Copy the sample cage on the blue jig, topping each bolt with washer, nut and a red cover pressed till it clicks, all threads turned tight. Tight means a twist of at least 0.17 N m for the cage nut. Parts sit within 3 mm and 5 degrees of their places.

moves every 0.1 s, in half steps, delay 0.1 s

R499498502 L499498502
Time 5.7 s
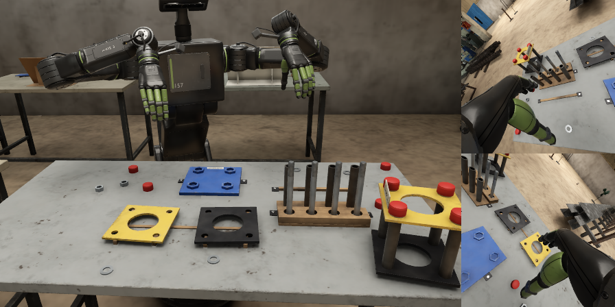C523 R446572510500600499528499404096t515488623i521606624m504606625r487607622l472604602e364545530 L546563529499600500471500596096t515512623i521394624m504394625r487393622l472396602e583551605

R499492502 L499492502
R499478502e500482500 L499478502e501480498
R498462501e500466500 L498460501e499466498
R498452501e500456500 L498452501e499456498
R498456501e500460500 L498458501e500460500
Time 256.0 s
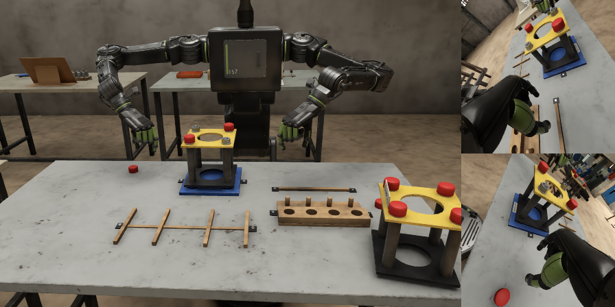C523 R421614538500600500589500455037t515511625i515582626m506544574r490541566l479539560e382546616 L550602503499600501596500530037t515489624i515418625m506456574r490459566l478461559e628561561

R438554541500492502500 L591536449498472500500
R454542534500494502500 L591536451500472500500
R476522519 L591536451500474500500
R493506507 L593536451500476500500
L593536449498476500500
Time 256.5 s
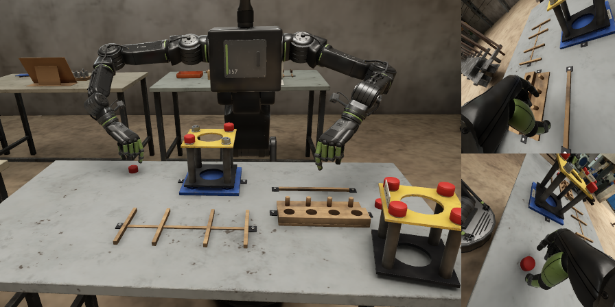C523 R408626545500600501592500460037t515511625i515582626m506544574r490541566l479539560e381546619 L574612489499600501585501553037t515489624i515418625m506456574r490459566l478461559e631563566

L591536449498476498500e496504496
L589536449500478498500e489504489
L587534452500480500500e482508482
L576532459498482500500
L561526467498484498500
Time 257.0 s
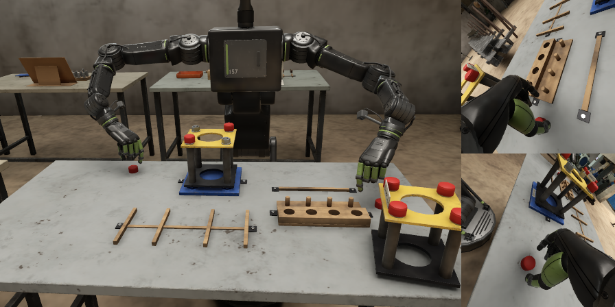C523 R409626545500600501592501460037t515511625i515582626m506544574r490541566l479539560e381546619 L598623476498600501572501569037t515489624i515418625m506456574r490459566l478461559e628565563

L534514484
hold
L500496502
L500498502
hold
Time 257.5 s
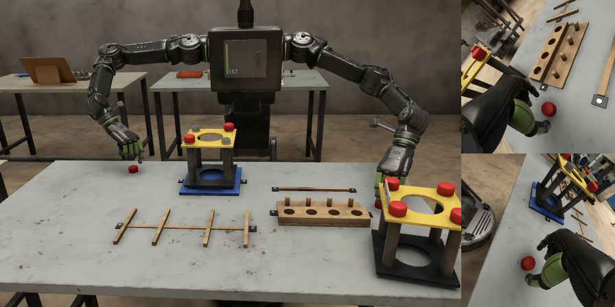C523 R409626545500600501592501460037t515511625i515582626m506544574r490541566l479539560e381546619 L604625472499600500568501573037t515489624i515418625m506456574r490459566l478461559e626566562

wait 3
R500498500 L498496500
hold
L500498502
hold
hold
R500512502t500504500i500496500 L500510502t500495500i500505500
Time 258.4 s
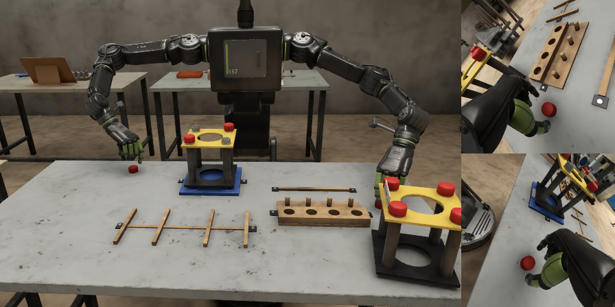C523 R409626545500600501592501460037t515511625i515582626m506544574r490541566l479539560e381546619 L604625472499600500569501573037t515489624i515418625m506456574r490459566l478461559e626566562

R500524502498498498500 L500524502
R502530502t500504500i500495500 L498530502t500495500i500505500
R500528502t500504500i500495500 L498528502500498502500t500496500i500505500
R502522502t500504500i500494500 L500520502t500496500i500505500
R500512502t500504500i500494500 L502512502500500500500i500505500
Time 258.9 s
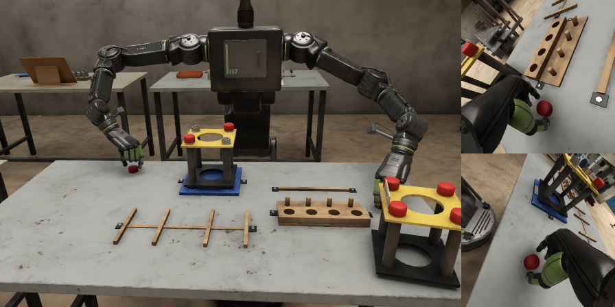C523 R409632545501600500592499461028t515516625i515576626m506544574r490541566l479539560e382548617 L604632472498600500568501573027t515483624i515425625m506456574r490459566l478461559e624569561

R500504502t500504500i500493500 L500506502t500496500i500505500
Rt499505500i499493500 Lt500496500i500505500
Rt499505500i499493500 Lt500496500i500505500
Rt500505500i500492500 Lt500496500i500505500
Rt501504499i501494498 Lt500498499i500503499
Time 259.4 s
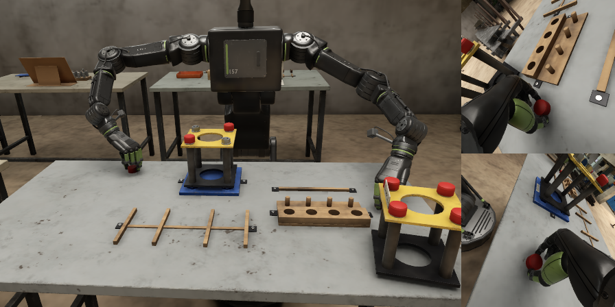C523 R409634545501600500592499461019t515522625i515567626m506544574r490541566l479539560e382548616 L603633472498600500568501573020t515478624i515432626m506456574r490459566l478461559e624570561

Rt501510497i502489496m500500498r500500498l500500498 Lt501493499i501507498m500500498r500500498l500500499
Rt501517495i502484494m500500497r500500497 Lt501488498i501511497m500500497r500500497l501500497
Rt501520495i502483494l501500497 Lt501487497i501511497m500500497
R502494502t501519496m500500497r500500497l501501497 L500494502t501486497i502513497m500500497r500500497l501499497
R506482499i503483495m500500497r500500497 L494474505m500500497r500500497
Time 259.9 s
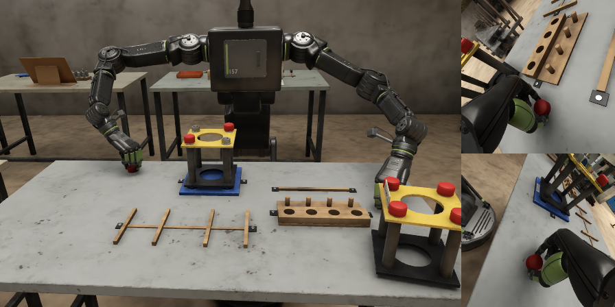C523 R409634545501600500592499461017t515523624i515565625m506544571r490541564l479539557e382548617 L603633472498600500568501573017t515476624i515433625m507456571r490460563l479461557e624570561

R516464496m500500497r500500497l500500498 L483452506i502514496m500500497l500500498
R537446492m500500497r500500497l500500498 L457436513m500500497r500500497l500500498
R559432485 L432432520t501486497m500500497l500500498
R573424484m500500497r500501497l500501498 L416436524t501485497i502515496m500500497r500499497l500499498e517470504
R577420483 L410440522t501483496i502516495m500500497l500499498e508474497
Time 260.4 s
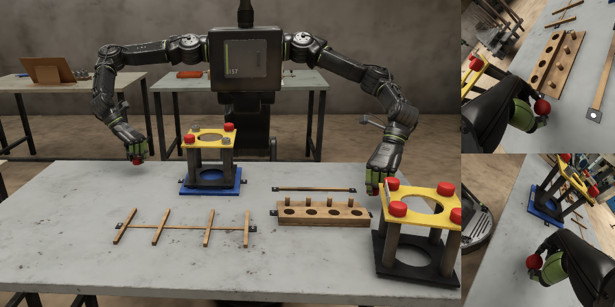C523 R418621543500600500592499461017t515523624i516565626m506544567r490541559l479540554e381546618 L592620475499600500568501573017t515476624i515434625m507456566r490460559l479460553e629564564

R577418483m500500497r500501498l500501498 L408444523r500499498
R575418487e499492476 L406448525m500499498l500499498
R577420489m500501498r499501498l500501499 L404450525
R579422491 L406452523r499499499
R586428492 L404454525
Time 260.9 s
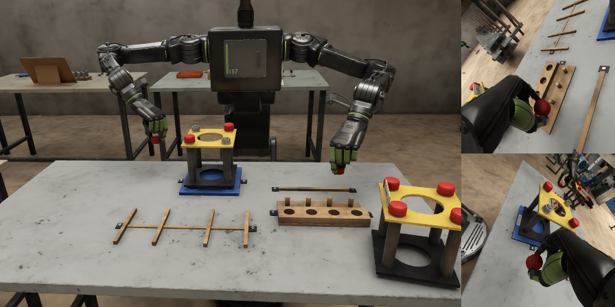C523 R439600539500600499592500461017t515523624i516565626m506545563r490542556l478541551e382544611 L567606481499600500568501573017t515476624i515434625m507455563r490458557l478458551e627560559

R589436490 L404456527
R595446489 L403462529
R597456489e519496423 L403464531
R581478491e522496431 L401466534
R560498493e520502447 L403466533
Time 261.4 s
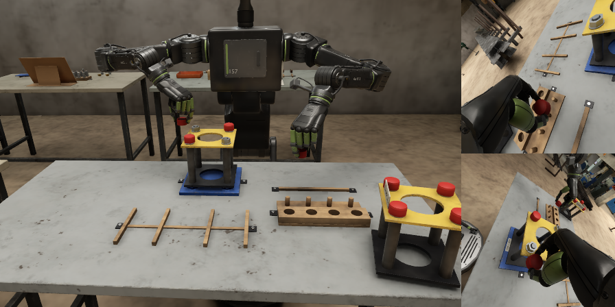C523 R463585536500600499592500461017t515523624i516565626m506545563r490542556l478542551e386544594 L541595488499600500568500573017t515476624i515434625m507455563r490458556l478458551e617559550

R534506498e509502473 L402468537
Re503500490 L402468538e437490459
Rt502517496r500501500 L402468538e433484461
L402470538e427484464
L402478540
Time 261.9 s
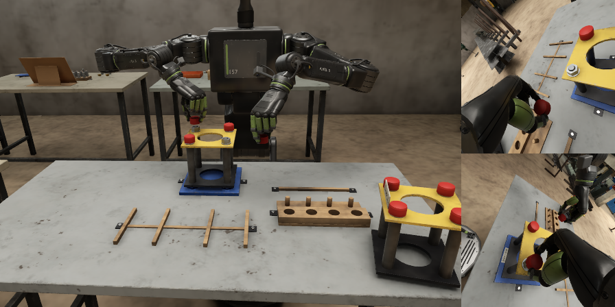C523 R469586535500600499592500461017t515523624i516565626m506545563r490543556l478542551e388544590 L514588497499600501568500573017t515476624i515434625m507455563r490458556l478458551e600556540

L406480537
L421492531
L440502525
L469506514
hold
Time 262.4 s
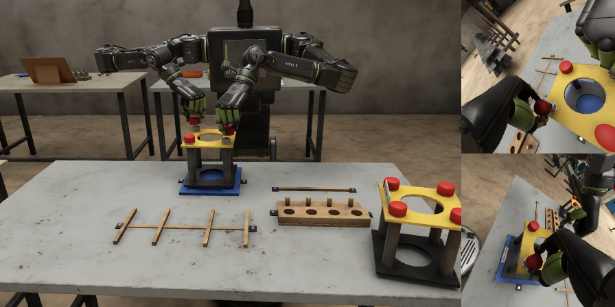C523 R469586535500600500592499461017t515523624i516565626m506545563r490543556l478542551e388544590 L493586505499600501568500573017t515476624i515434625m507455563r490458556l478458551e584556535

L504498502
hold
hold
hold
L502498502
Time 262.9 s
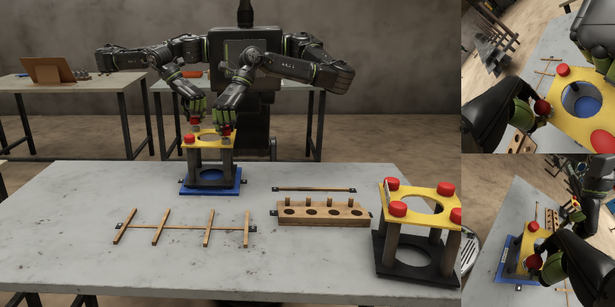C523 R469586535500600500592499461017t515523624i516565626m506545563r490543556l478542551e388544590 L493586505499600501568500573017t515476624i515434625m507455563r490458556l478458551e584556535

L504498502
hold
hold
Lt500483496r500499499
hold
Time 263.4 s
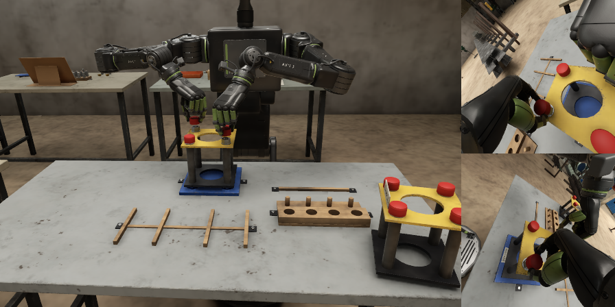C523 R469586535500600500592500461017t515523624i516565626m506545563r490543556l478542551e388544590 L493586505499600501568500573017t515476624i515434625m507455563r490458556l478458551e584556535

Rt503518496
R506500503502500502500 L502500502498500498500
R508504503 L502504502
R506510501 L502510502
R502516502 L502518502
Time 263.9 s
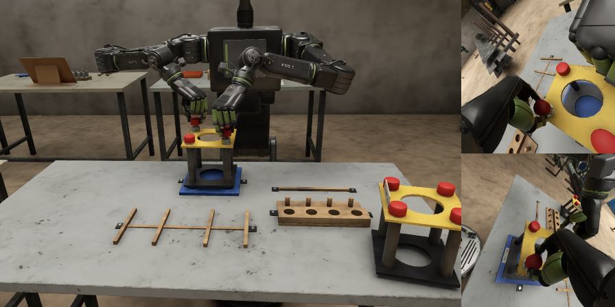C523 R470588535500600501592501461017t517523624i516565626m506545563r490543556l478542551e388545589 L493587505500600500568500573017t514476624i515434625m507455563r490457556l478458550e584556535

R500522502 L502522502
R500518502 L502518502
hold
L502500504
R504498504
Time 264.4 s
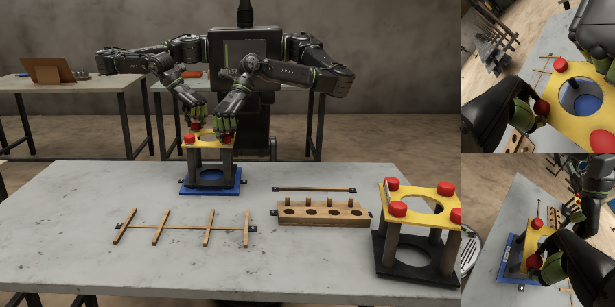C523 R469591535500600501592500461017t516523624i515566626m506545563r490543556l478542551e388546590 L493591505500600500568500573017t513476624i515434625m507455563r490457556l478458550e584559536

Rt500517496
hold
R502498504t501513497i502487496 Lt502487497i502513497
R502498504500502500500t501504499i500495499 L502498502500502500500t501496499i501504499
R502498502500504500500t501499500i500501500 Lt500501500i500499500
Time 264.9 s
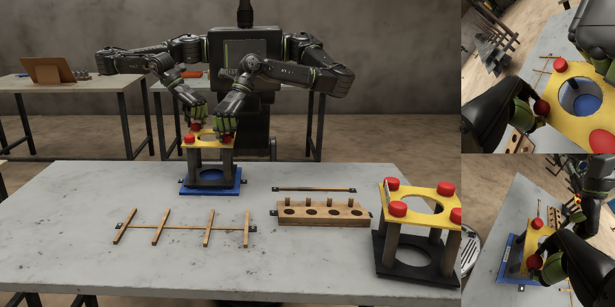C523 R469591535500600501592500460018t515523624i515566626m506545563r490543556l478542551e388546590 L493591505500600500569500573018t513476624i515433625m507455563r490457556l478458550e584559536

Rt501497500i500503500 Lt500503500i500497500
Rt501495500i500505500 Lt500505500i500496500
Rt501486500i501517500m500499505r500499502l500499501 Lt501513500i500486500m500501505r500502504l500502504
R502494502t500490500i500514500m500500506r500498506l501498505 L502494502t501510500i500488500m500501506r500501503l500501503
R502482502t500495500i500509500m500500506r500499504l500499504 L502478502t501506500i500492500m500500506r500502507l501502506
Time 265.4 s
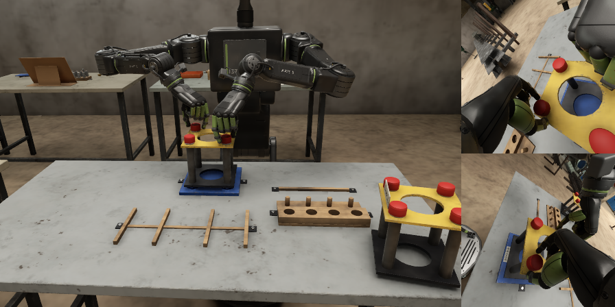C523 R469591535500600501591500459036t516511624i515581626m506545567r490542559l478540553e388546590 L493591505500600500569500573035t514487624i515420625m507456567r490459558l478460553e584559535

R502466500i500501500m500500505l500499503 L504462502t501501500m500500506r500501504l501501503
R501462494m500499505r500500502l500500502 L518464502m500501505l500500502
R500464484 L541476503r500500502l500500502e535486504
R501472470498498500500m500499502r500500502l501500502 L573484504m500500502r500500502e562490513
R500482466r500500502 L595488505r500500502e585496524
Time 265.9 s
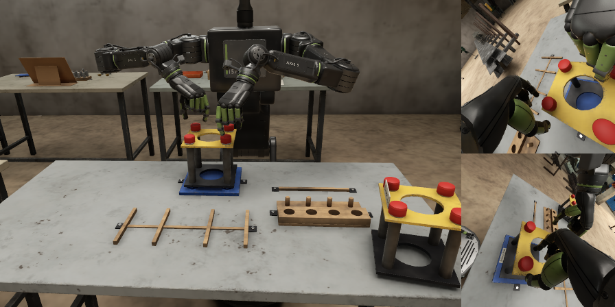C523 R469583532500600500591500460037t516511624i515582626m506544574r490541563l478540557e389544587 L501584505500600500569500573036t515488624i515418625m507457574r490460564l478460557e592555536

R499490478500498500500r500500502l500500502 L607490506r500500502l501500502
R499494494r500500502l500500502 L609490506
L609490506
Rr500499501 L603494506502498500500r500500501
L591498504
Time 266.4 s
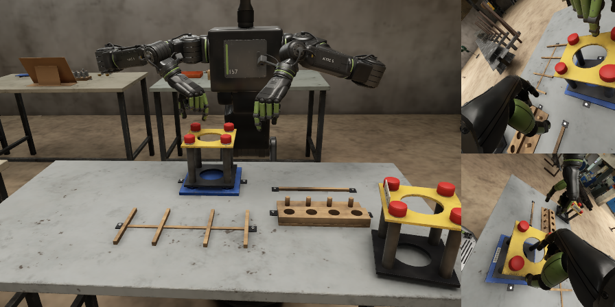C523 R469582528500600500592500460036t516511624i515582626m506543574r490541565l478540559e390544585 L530582506500600500568501573037t515488624i515418625m507456574r490459566l479461559e616554549

Rr500499501 L571500502
L540502501
L514500500500500500500
hold
hold
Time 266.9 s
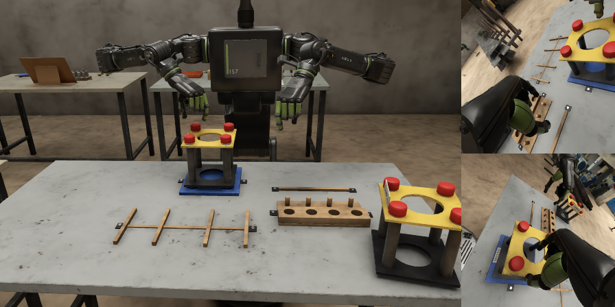C523 R469582528500600500592500460036t516511624i515582626m506543574r490540566l478540560e390544585 L539583506499600500568500573037t515488624i515418625m507456574r490460566l479461559e624554555

hold
hold
R502498496t499505500i499496499
R499498490
R498500484i500495500
R498500482t500504500i500495500
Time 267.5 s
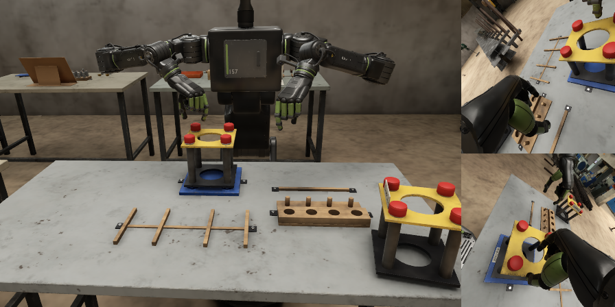C523 R469582527500600500592500460031t515515624i515578625m506543574r490540566l478540560e391544584 L539583507500600500568500573037t515488624i515418625m507456574r490460566l479461559e624554555

R499500478t500504500i500495500
R499500476t500504500i500495500
R499500474t500504500i500495500
R497500472t500504500i500495500
R497500470t500504500i500495500
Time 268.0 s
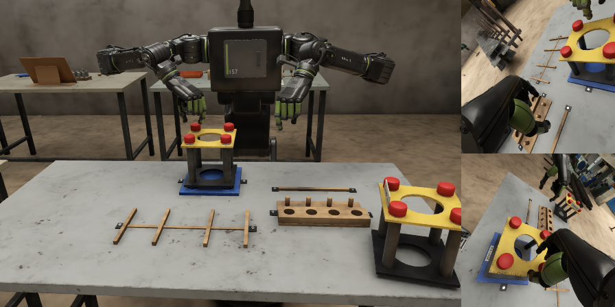C523 R468583520500600500592500460022t515521624i515571625m506543574r490540566l478540560e393545580 L539583506500600500568500573037t515488624i515418625m507456574r490460566l479461559e624554555

R495500470t500504500i500495500
R495500472t500505500i500495500
R495498474t500505500i500495500
R497498476t500505500i500495500e510496485
R498498480t500505500i501495500e510494485
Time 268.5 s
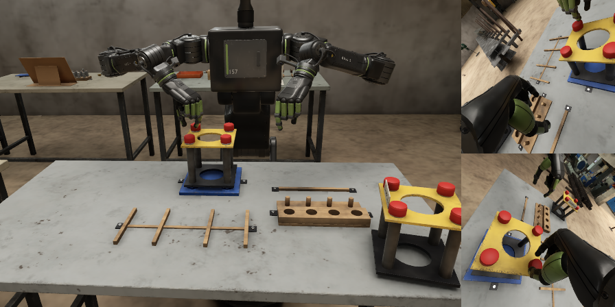C523 R467583512500600500592500460011t515527625i515564626m506543574r490540566l478540560e396545575 L539583506500600500568500573037t515488624i515418625m507456574r490460566l479461559e624554555

R498500484t500505500i501495500
R499502488t500505500i501495500
R499500492t500505500i500495500
R497502494t500505500i500495500
R500514498t500505500i501495500
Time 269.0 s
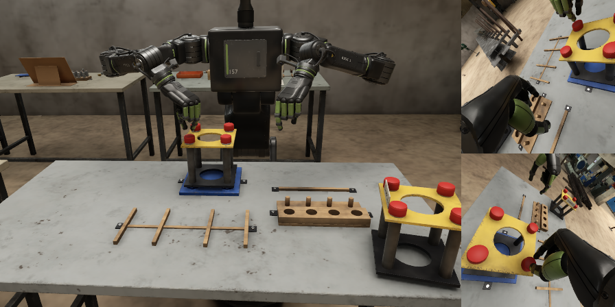C523 R466584507500600500592501460000t515535625i516556626m506543574r490540566l478540560e398545573 L539583506499600500568500573037t515488624i515418625m507456574r490460566l479461559e624554555

R500524502t500505500i501495500
R500524502t500505500
R498522502t500503499
R500526502t500508497i501492497r500500499l501500499
R500532502t501515495i502486495m500500497r500500497l501500498
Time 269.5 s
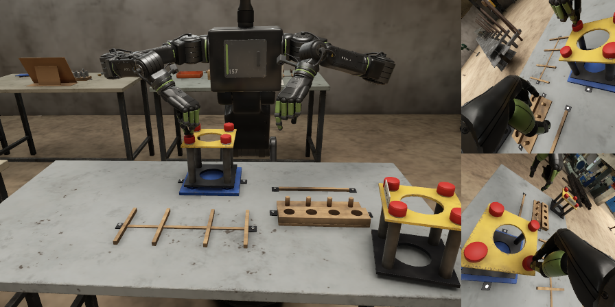C523 R466587507500600499592500460000t515538625i517552626m506543574r490540566l478540560e398547573 L539582507499600500568500573037t515488624i515418625m507456574r490460566l479461559e624554555

R498534502t502521492i503482492l501500497
Rt501513497i501493498m500500497r500500497 L500500498
Rm500500497r500500497l500500498
Rt502521492i503485493m500500497r500500497l500500498
R498532500m500500497r500500497l500500498
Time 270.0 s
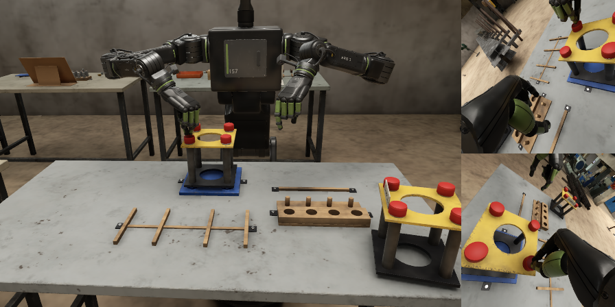C523 R466587507500600499592500460000t515539625i517549625m506543569r490540562l479540556e398547573 L539582507499600500568500573037t515488624i515418625m507456574r490460566l479461559e623554554

R500516500m500500497r500501497l501501498
R500498500m500500497l501501498
R510484499m500500497r500501498l500501498
R524476499r500501498l500500498
R553476502t503519493m500501498l500501498e523486471
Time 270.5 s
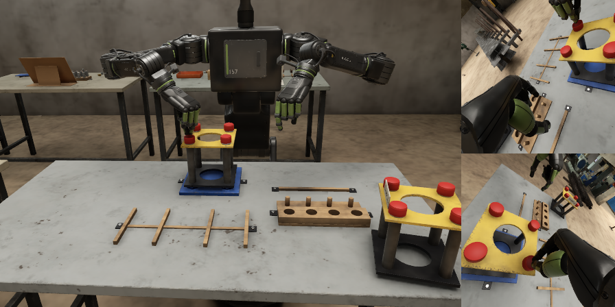C523 R468586506499600501592501460000t514541624i517549625m507543565r490541558l479541553e399546572 L539583506500600500568500573037t515488624i515418625m507456574r490460566l479461559e624554555

R578480499r500501498e537484455
R596488495m500501499r500501499l500501499e548486446
R596498493m500501499r499501499
R578500493r499501499
R554504496t503518493
